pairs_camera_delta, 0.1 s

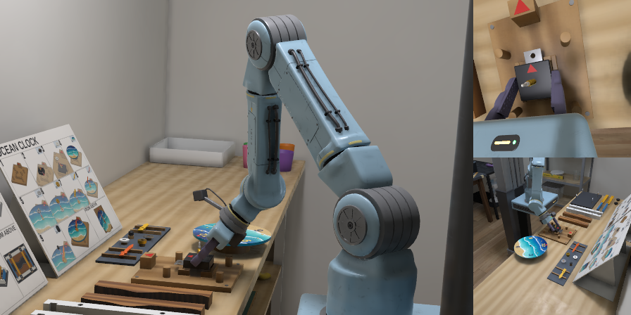R -73 206 1696, -66 72 21, 16 -15 98, 55. Base. Camera 534, 5 -99 -17

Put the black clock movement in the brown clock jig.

position x=-1 y=+5 z=+0 rotation rx=-0.1 ry=+0.0 rz=+0.0 grip=-10 | base forward=+0 left=+0 turn_left=+0.0
